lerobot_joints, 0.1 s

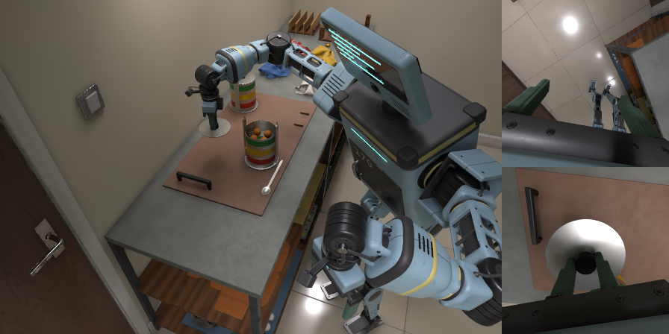R joints -29 112 48 89 -76 85 -137, 481 -500 215, 0 0 -100, -47 -88 0, 31. L joints 128 52 -77 89 100 -115 40, 498 340 358, 0 0 -100, 0 -100 0, 110. Torso joints 447. Base. Camera 779 627 1077, -27 -67 -69, -92 40 -4
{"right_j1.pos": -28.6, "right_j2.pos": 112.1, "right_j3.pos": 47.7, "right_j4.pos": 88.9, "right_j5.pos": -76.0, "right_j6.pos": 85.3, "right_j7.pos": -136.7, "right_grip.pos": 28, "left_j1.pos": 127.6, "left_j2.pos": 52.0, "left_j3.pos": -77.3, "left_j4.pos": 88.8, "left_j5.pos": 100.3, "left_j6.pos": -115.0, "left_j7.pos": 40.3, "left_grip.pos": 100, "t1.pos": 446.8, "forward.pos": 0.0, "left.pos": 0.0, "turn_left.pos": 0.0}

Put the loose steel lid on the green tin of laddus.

{"right_j1.pos": -21.8, "right_j2.pos": 108.3, "right_j3.pos": 48.2, "right_j4.pos": 95.2, "right_j5.pos": -76.6, "right_j6.pos": 91.5, "right_j7.pos": -140.2, "right_grip.pos": 23, "left_j1.pos": 127.6, "left_j2.pos": 52.0, "left_j3.pos": -77.3, "left_j4.pos": 88.9, "left_j5.pos": 100.3, "left_j6.pos": -114.9, "left_j7.pos": 40.3, "left_grip.pos": 100, "t1.pos": 446.8, "forward.pos": 0.0, "left.pos": 0.0, "turn_left.pos": 0.0}
